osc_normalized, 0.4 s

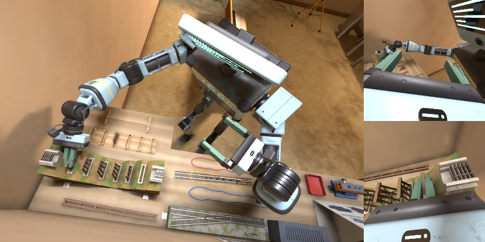R 819 -154 116, 63 53 -56, 64 -77 0, 7. L 421 163 392, 8 -99 -7, -99 -7 -8, 110. Base. Camera 694 195 837, -42 -25 -87, -72 68 15

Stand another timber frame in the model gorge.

[0.000, 0.000, 0.000, 0.001, -0.005, -0.001, 0.45, 0.000, 0.000, 0.000, 0.000, 0.000, 0.000, -1.00, 0.000, 0.000, 0.000]
